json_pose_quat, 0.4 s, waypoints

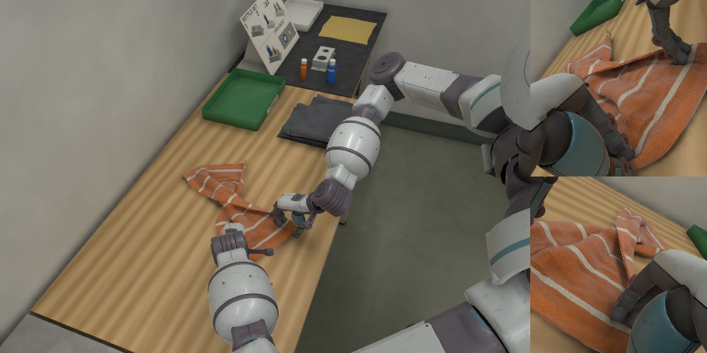R 548 -227 23, 7 -3 -100, 86 -50 7, 46, tips 21 22 153, 29 88 154, 6 90 154. L 673 -84 23, 3 -8 -100, -38 92 -9, 0, tips 22 -45 154, 33 -62 155, 7 -60 153. Base. Camera 398 674 1136, 17 -69 -70, -97 -24 0
{"right": {"position": [0.548, -0.227, 0.023], "rotation": [0.027, 0.865, 0.500, 0.022], "gripper": 0.046, "thumb": [0.021, 0.022, 0.153], "index": [0.029, 0.088, 0.154], "middle": [0.006, 0.090, 0.154]}, "left": {"position": [0.673, -0.084, 0.023], "rotation": [0.006, -0.195, 0.980, -0.042], "gripper": 0.000, "thumb": [0.022, -0.045, 0.154], "index": [0.033, -0.062, 0.155], "middle": [0.007, -0.060, 0.153]}, "base": [0.000, 0.000, 0.000]}

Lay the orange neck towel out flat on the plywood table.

{"right": {"position": [0.557, -0.233, 0.019], "rotation": [0.033, 0.865, 0.499, 0.023], "gripper": 0.033, "thumb": [0.021, 0.028, 0.153], "index": [0.029, 0.081, 0.155], "middle": [0.006, 0.082, 0.154]}, "left": {"position": [0.674, -0.083, 0.021], "thumb": [0.024, -0.071, 0.144], "index": [0.029, -0.045, 0.148], "middle": [0.007, -0.055, 0.151]}}
